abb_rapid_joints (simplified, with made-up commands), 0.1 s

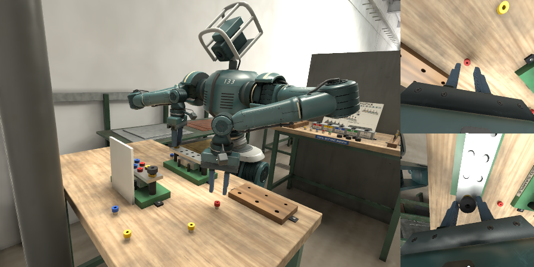R joints 73 35 -81 138 -99 100 165, 268 -96 115, 0 0 -100, 90 44 0, 41. L joints 101 61 -116 120 -94 73 -92, 379 259 70, 0 0 -100, 50 -87 0, 31. Torso joints 432. Base. Camera 854 651 402, -68 -69 -25, -72 69 5
T_ROB_R: MoveAbsJ [73.5,34.9,-80.6,138.0,-99.3,100.0,165.3], v10, fine, tool0;
T_ROB_R: g_MoveTo 41.4;
T_ROB_L: MoveAbsJ [100.5,61.4,-116.3,120.2,-94.0,72.8,-91.8], v10, fine, tool0;
T_ROB_L: g_MoveTo 31.0;
Set_torso [431.7];
Set_base [0.0,0.0,0.0];

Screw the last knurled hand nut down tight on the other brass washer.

T_ROB_R: MoveAbsJ [74.5,35.0,-81.5,138.0,-99.0,99.2,149.0], v40, fine, tool0;
T_ROB_L: MoveAbsJ [100.5,61.4,-116.3,120.2,-94.0,72.8,-91.7], v10, fine, tool0;
Set_base [-0.2,-0.1,0.0];
